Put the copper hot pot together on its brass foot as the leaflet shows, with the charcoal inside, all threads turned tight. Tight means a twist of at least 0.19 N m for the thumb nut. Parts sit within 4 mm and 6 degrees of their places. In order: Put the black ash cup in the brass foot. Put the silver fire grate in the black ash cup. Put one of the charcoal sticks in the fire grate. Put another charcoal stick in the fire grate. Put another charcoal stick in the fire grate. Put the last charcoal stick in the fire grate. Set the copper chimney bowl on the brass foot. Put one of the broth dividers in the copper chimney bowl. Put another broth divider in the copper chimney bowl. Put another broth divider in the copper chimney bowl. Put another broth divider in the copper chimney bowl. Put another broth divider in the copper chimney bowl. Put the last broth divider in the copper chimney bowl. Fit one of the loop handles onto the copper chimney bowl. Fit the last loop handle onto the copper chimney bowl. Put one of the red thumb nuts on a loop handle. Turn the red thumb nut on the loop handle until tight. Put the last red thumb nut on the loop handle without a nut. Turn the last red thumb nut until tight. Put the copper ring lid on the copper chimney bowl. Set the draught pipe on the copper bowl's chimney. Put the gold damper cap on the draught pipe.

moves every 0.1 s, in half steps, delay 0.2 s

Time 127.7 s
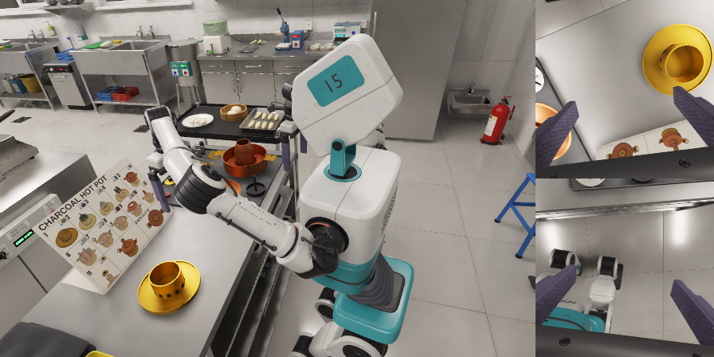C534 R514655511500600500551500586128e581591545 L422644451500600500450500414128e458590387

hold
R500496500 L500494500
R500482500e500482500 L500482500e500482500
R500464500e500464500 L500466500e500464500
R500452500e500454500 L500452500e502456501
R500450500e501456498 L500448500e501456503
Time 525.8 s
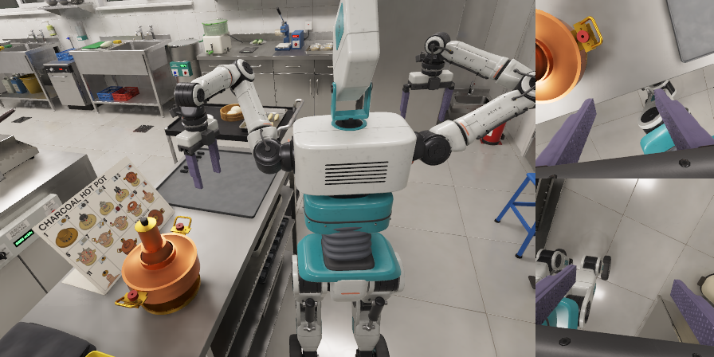C534 R631631525500600500600500496128e681588474 L444632456500600500549500587079e470576526

done
